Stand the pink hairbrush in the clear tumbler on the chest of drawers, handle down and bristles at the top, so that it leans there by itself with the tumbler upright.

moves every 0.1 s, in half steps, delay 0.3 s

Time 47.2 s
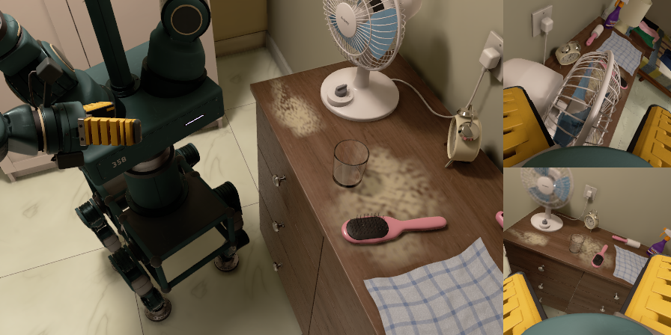C550 R452633381585530543552458426087e367582423 L558637508548554431430477433087e459577524

hold
R513508502501502502500
R531518505501506506500
R555532507502508511500
R575544509504512514500
R587552509505514516500
R591556511505514516500
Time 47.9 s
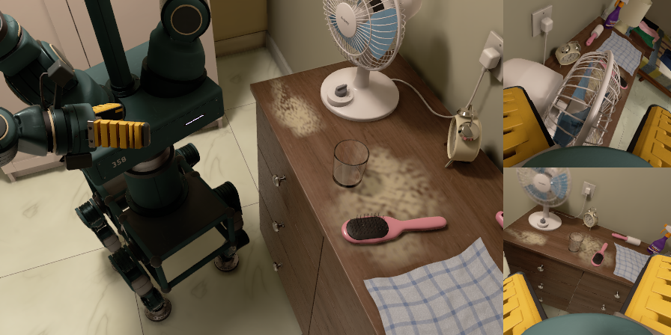C550 R456635382585532541552460424087e368582423 L557637508549554431430477433087e459577524

R592558510505514516500
R595560511505516516500
R598562512503516517500
R596562513503516517500
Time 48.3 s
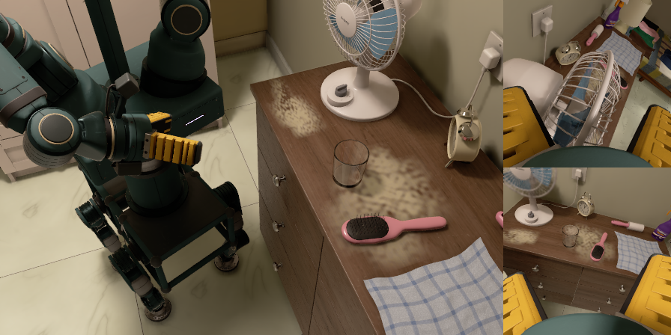C550 R474646384585540535549468419087e376583416 L557637508549554431430477433087e459577524

R593562512503516517500
R592562510505516516500
R592562510505514516500
R592562510504514514500
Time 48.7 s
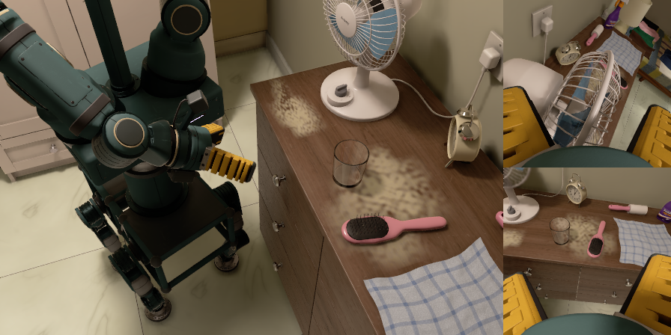C550 R494659386583549527543476413087e390587407 L558637508549554431430477433087e459577524

R592564510502516515500
R592566510503516517500
R592568510505514516500
R589568510505514516500
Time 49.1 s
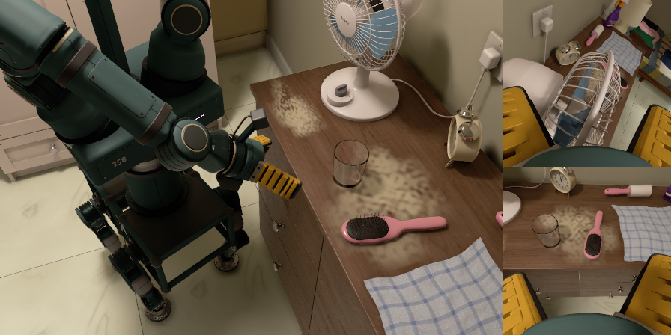C550 R513672389579558521537483408087e408593401 L558637508549554431430477433087e459577524

R589572510505516516500
R588572511502516515500
R585576510502516515500
R581578508505516516500
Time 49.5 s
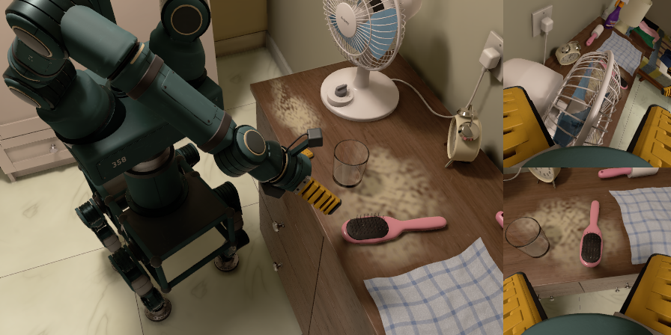C550 R532686391573566516529491405087e429601402 L557637508549554431430477433087e458577524

R571576506505514516500
R560576506502514515500
R543566505503514512500
R524554502503510510500
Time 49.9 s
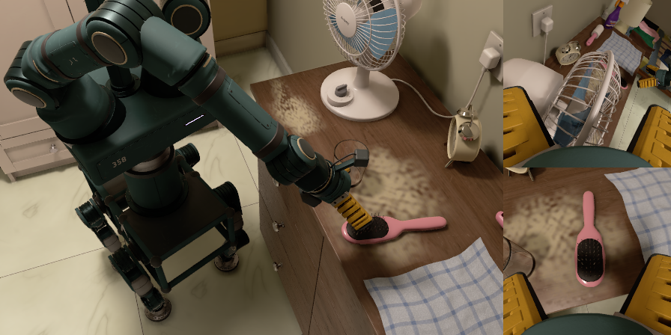C550 R549702393567574510519497402087e451614412 L558637508549554431430477433087e458577524

R512534500501506506500
R503516498
R500502500
hold
